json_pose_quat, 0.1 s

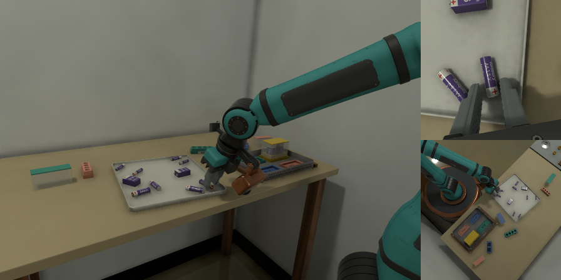R 406 259 28, 39 16 -91, 38 -92 0, 23. Camera -243 541 367, 88 -37 -29, -37 -93 6
{"arm": {"position": [0.406, 0.259, 0.028], "rotation": [0.041, -0.958, -0.190, -0.213], "gripper": 0.023}}

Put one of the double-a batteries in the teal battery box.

{"arm": {"position": [0.406, 0.260, 0.021]}}
